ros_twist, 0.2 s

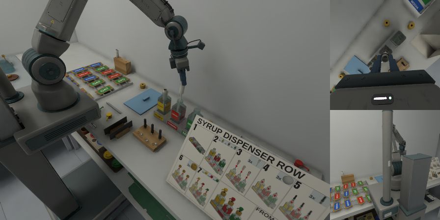R 478 -347 278, 18 -17 -97, -66 -75 0, 21. Base. Camera -74 -706 648, 59 49 -64, 67 -74 6

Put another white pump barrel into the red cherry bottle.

twist: {linear: {x: -0.003, y: 0.001, z: -0.118}, angular: {x: 0.00, y: 0.00, z: 0.00}}
gripper: {position: 0.000}
cmd_vel: {linear: {x: 0.000, y: 0.000}, angular: {z: 0.00}}
